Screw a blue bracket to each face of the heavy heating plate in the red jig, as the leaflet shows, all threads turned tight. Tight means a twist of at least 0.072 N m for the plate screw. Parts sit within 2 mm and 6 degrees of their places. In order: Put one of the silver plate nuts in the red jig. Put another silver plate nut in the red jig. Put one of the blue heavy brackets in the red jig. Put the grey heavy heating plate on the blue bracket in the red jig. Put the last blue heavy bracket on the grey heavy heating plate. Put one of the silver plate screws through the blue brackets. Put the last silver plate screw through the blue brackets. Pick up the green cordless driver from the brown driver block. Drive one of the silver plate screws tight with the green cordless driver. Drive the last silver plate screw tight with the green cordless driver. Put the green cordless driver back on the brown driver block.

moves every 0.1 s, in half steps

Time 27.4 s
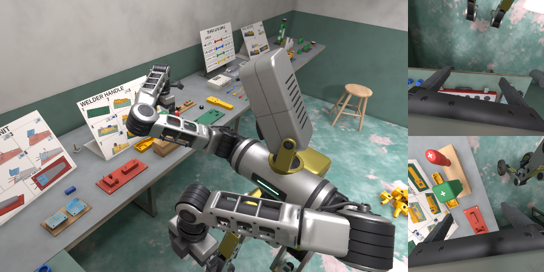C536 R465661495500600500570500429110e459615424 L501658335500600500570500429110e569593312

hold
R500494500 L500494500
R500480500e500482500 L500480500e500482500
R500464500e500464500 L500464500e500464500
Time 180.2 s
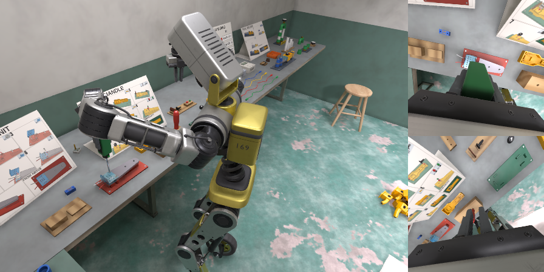C536 R478644560500600500593500537015e537621587 L410672460499600501558500582042e437598396

L501498502
hold
L500496500500502500500
L500496500500490500500
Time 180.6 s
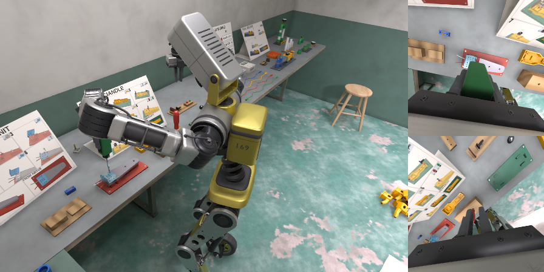C536 R477644560500600500593500537015e537621587 L410672460499600501559500581042e437598396

L500496500500478500500
L500496500500484500500
L500496500500494500500
hold
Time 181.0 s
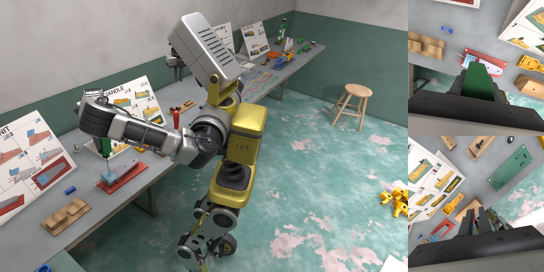C536 R477644560500600500593500537015e537621587 L410672460499600501550500586042e438597396

hold
L500498500500496500500
L500498500500490500500
L500496500500488500500
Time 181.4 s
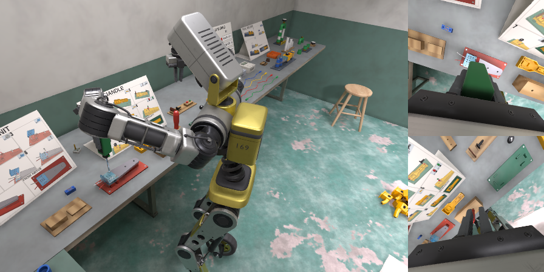C536 R477644560500600500593500537015e537621587 L410671460499600501547500588042e438597396

L500496500500490500500
L500496500498494501500
L500494500500496500500
L501490502500496500500
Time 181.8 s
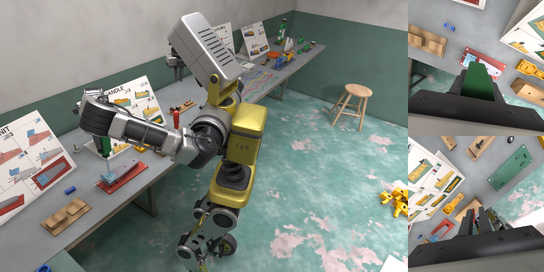C536 R477644560500600500593500537015e537621587 L410671460499600500542500591042e438597396

L500486500
hold
hold
hold
hold
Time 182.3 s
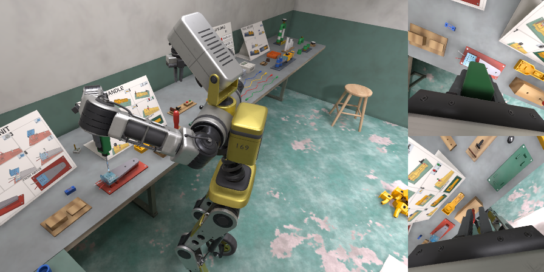C536 R477644560500600500593500537015e537621587 L410669460499600500541500591042e438596396

L510492493
L522488486
L531490478
L535496473
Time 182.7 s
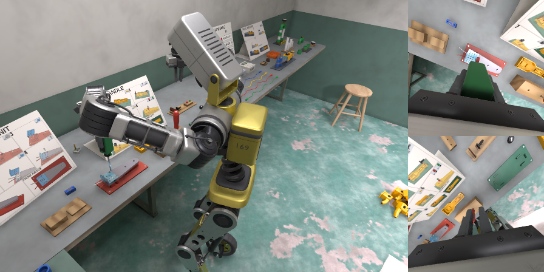C536 R477644560500600500593500537015e537621587 L414668458498600500541500591042e440595392

L531500478
L524498485
L513498491
hold
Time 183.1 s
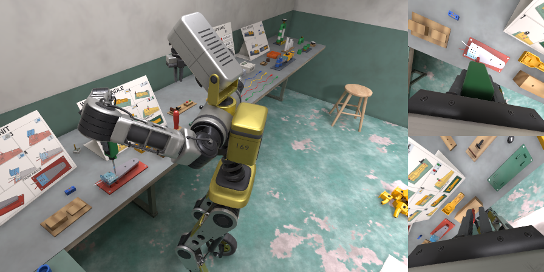C536 R477644560500600500593500537015e537621587 L419668454499600500541500591042e441594388

hold
hold
L500502500
L498506501
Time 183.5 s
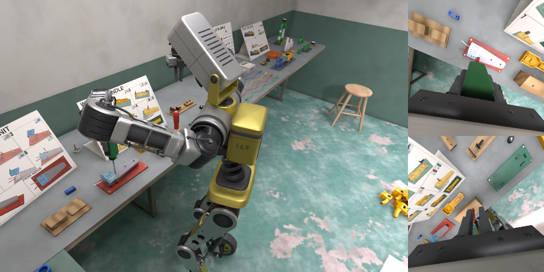C536 R477644560500600500593500537015e537621587 L419669454499600500541500591042e441594388

L500506500
L500502500
L500502500e503496501
L500506500e501498502
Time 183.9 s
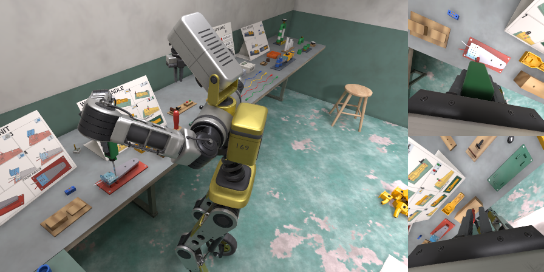C536 R477644560500600500593500537015e537621587 L418670454499600500541500591042e441594388

L500506500
L500506500
hold
hold
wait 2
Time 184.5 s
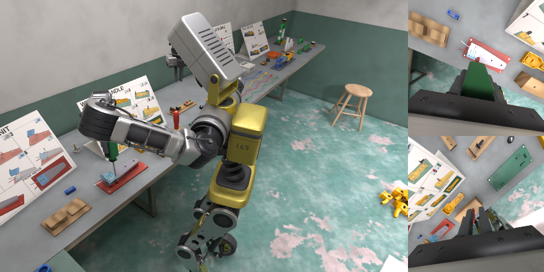C536 R478644560500600500593500537015e537621587 L418671454499600500541500591042e441594389

L500508500
L500512500
L500514500
hold
hold
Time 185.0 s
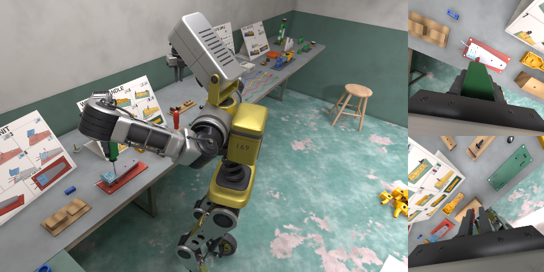C536 R478644560500600500593500537015e537621587 L419671454499600500541500591042e441594389

L499514498
hold
hold
hold
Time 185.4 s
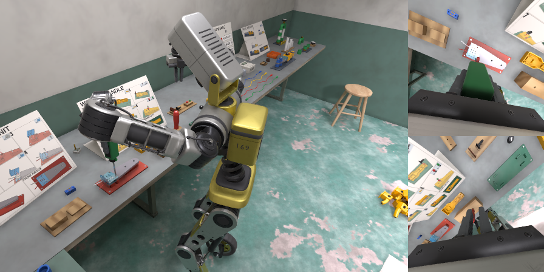C536 R478644560500600500593500537015e537621587 L419671454499600500541500591042e441595389

hold
hold
L499514498
hold
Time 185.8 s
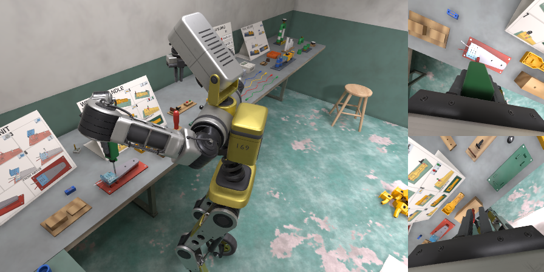C536 R478644560500600500593500537015e537621587 L419671454499600500541500591042e441595389

hold
hold
hold
hold
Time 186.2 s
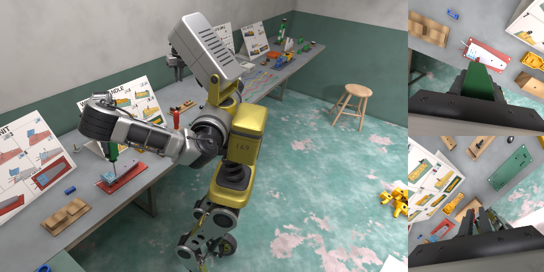C536 R478644560500600500593500537015e537621587 L419671454499600500541500591042e441595389

hold
hold
hold
L499514498
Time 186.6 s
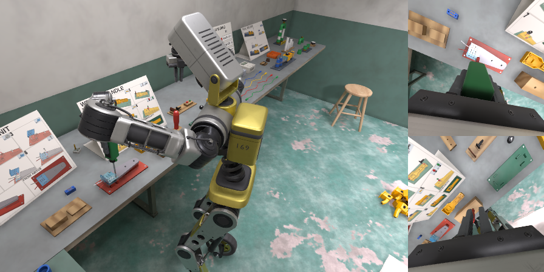C536 R478644560500600500593500537015e537621587 L419671454499600500541500591042e441595389

hold
hold
hold
hold
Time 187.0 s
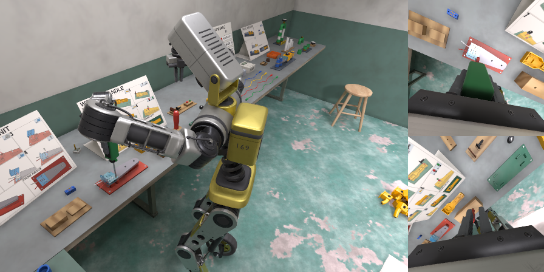C536 R478644560500600500593500537015e537621587 L419672454499600500541500591042e441595389

hold
L500510500
L500508500
hold
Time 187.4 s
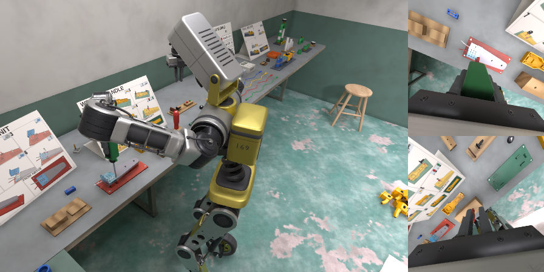C536 R478644560500600500593500537015e537621587 L419672454499600500541500591042e441595389

hold
hold
hold
hold
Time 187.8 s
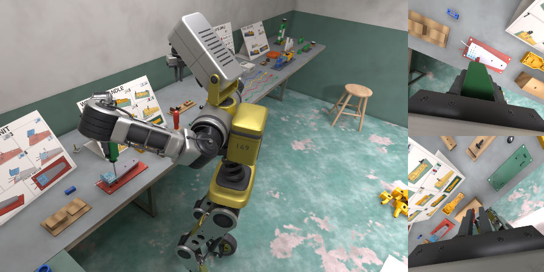C536 R478644560500600500593500537015e537621587 L419672454499600500541501591042e441595389

hold
hold
hold
hold
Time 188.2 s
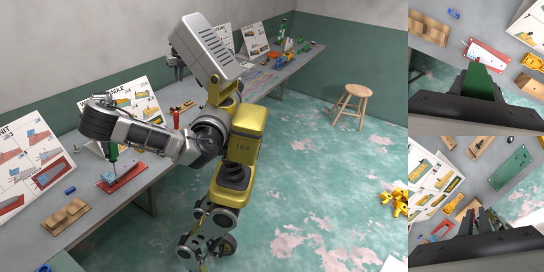C536 R478644560500600500593500537015e537621587 L419672454499600500539500592042e441595389

hold
hold
hold
L499502498
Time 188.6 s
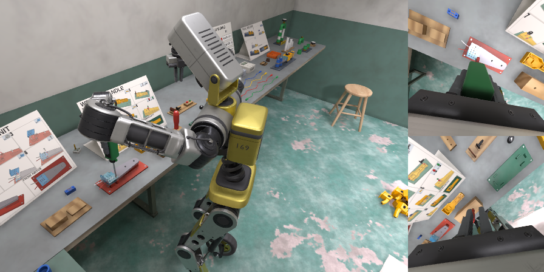C536 R478644560500600500593500537015e537621587 L419672454499600500540501592042e441595389

L499498498
hold
L500498500
L500498500500492500500
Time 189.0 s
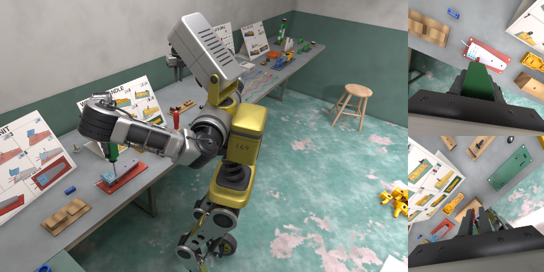C536 R478644560500600500593500537015e537621587 L419672454499600500540500591042e441595388

L500498500500478500500
L500498500500484500500
hold
hold
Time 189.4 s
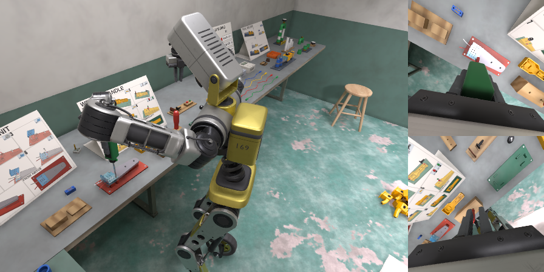C536 R477644560500600500593500537015e537621587 L419672454499600500531500595042e441594389

L500496500500494500500
L500496500500490500500
L500496500500490500500
L500496500500490500500
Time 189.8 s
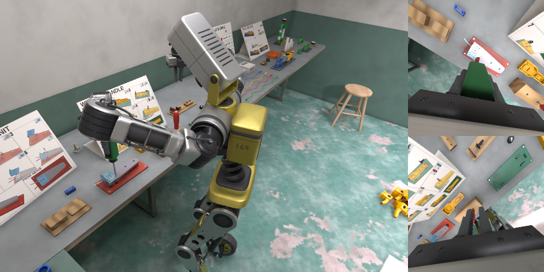C536 R477644560500600500593500537015e537621587 L418671454499600500525500597042e441594389

L500496500500492500500
L500494500500494500500
L500490500
L500486500
